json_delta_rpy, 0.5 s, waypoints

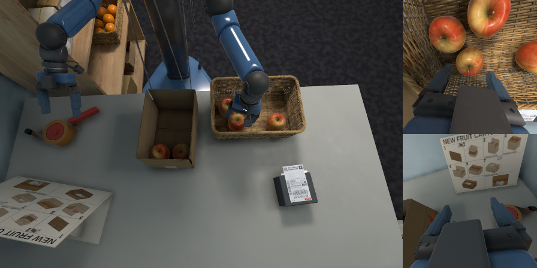R 532 -276 265, 81 -12 -57, -14 -99 0, 94. L 510 329 94, 11 -10 -99, 33 94 -5, 85. Base. Camera 817 190 879, -30 -2 -95, 3 100 -3

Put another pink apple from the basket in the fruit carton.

{"right": {"position": {"x": 0.4, "y": 0.5, "z": -0.1}, "rotation": {"roll": -0.1, "pitch": 0.0, "yaw": 0.0}}, "left": {"position": {"x": -1.4, "y": -2.0, "z": -55.9}, "rotation": {"roll": -0.8, "pitch": 0.8, "yaw": 0.7}, "grip": 0.88}, "base": {"forward": -0.1, "left": 0.0, "turn_left": 0.0}}
